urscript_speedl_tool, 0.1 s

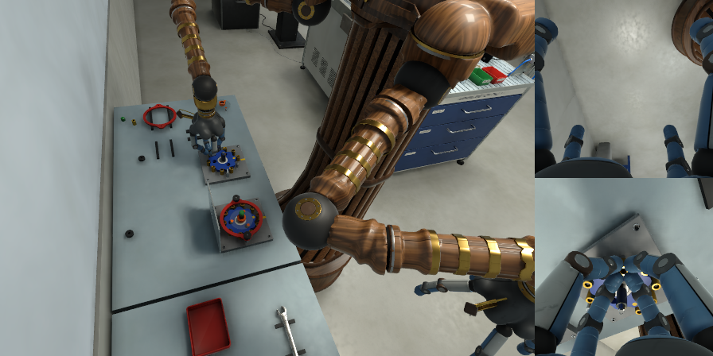R -152 850 838, 0 100 0, 88 0 48, 9, tips 0 -15 178, 14 0 178, 0 13 178, -15 0 178. L 510 653 178, 0 100 0, -85 0 52, 195, tips 0 110 179, 110 0 179, 0 -110 179, -110 0 179. Base. Camera 1763, 7 77 64, 100 -9 0

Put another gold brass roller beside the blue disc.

speedl(in_tool([0.000, -0.002, 0.013, -0.01, 0.00, -0.60]), a=5) # right
rq_move(255) # right
set_thumb([0.000, 0.000, 0.000]) # right
set_index([0.000, 0.000, 0.000]) # right
set_middle([0.000, 0.000, 0.000]) # right
set_ring([0.000, 0.000, 0.000]) # right
speedl(in_tool([0.000, 0.000, 0.000, 0.00, 0.00, 0.00]), a=5) # left
rq_move(0) # left
set_thumb([0.000, 0.000, 0.000]) # left
set_index([0.000, 0.000, 0.000]) # left
set_middle([0.000, 0.000, 0.000]) # left
set_ring([0.000, 0.000, 0.000]) # left
set_base([0.000, 0.000, 0.00])
